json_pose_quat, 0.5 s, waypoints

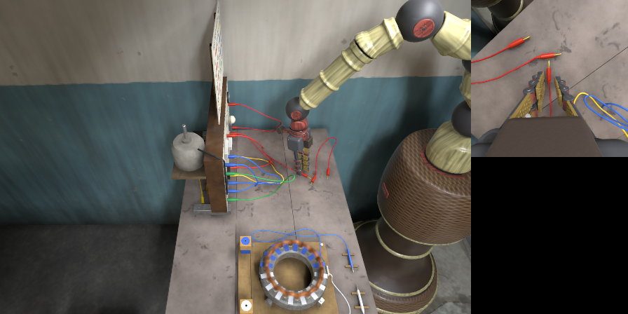R 545 -43 36, -15 11 -98, 58 81 0, 23. Base. Camera 764 782 984, 3 -68 -73, -100 -1 -3
{"arm": {"position": [0.545, -0.043, 0.036], "rotation": [0.086, -0.305, -0.948, -0.030], "gripper": 0.023}, "base": [0.000, 0.000, 0.000]}

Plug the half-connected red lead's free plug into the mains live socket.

{"arm": {"position": [0.541, -0.042, 0.020], "rotation": [0.085, -0.327, -0.941, -0.032]}}
